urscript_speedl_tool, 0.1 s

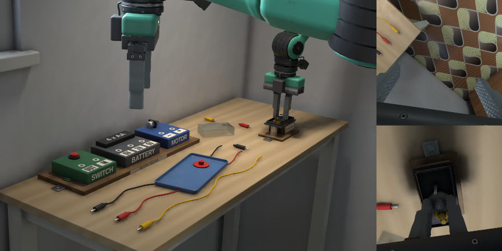R 304 508 1684, 0 100 0, 82 0 -57, 21. L -62 238 881, 0 100 0, -2 0 -100, 110. Base. Camera 572, 2 31 95, 100 -5 0

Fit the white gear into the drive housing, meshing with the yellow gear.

speedl(in_tool([0.001, -0.002, -0.088, 0.00, 0.00, 0.00]), a=5) # right
rq_move(207) # right
speedl(in_tool([0.000, 0.000, 0.000, 0.00, 0.00, 0.00]), a=5) # left
rq_move(0) # left
set_base([0.000, 0.000, 0.00])
